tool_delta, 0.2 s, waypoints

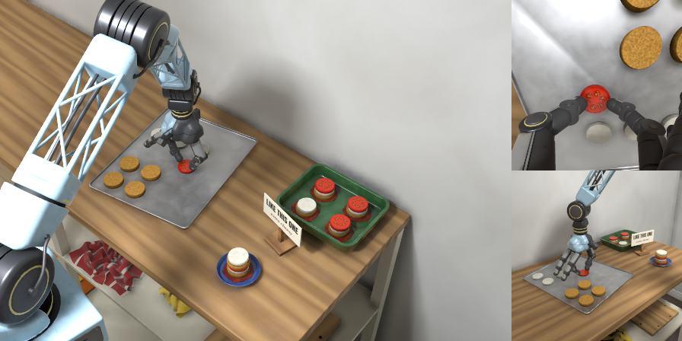R -189 1301 1358, -1 100 1, -79 -1 61, 30, tips 0 -28 176, 30 124 157, 0 26 178, -30 124 157. Base. Camera 2195, 1 70 71, 100 -1 0

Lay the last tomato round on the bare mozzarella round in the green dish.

R500499490500500500485t500502499i500492506m500492498r500493506 B500500500
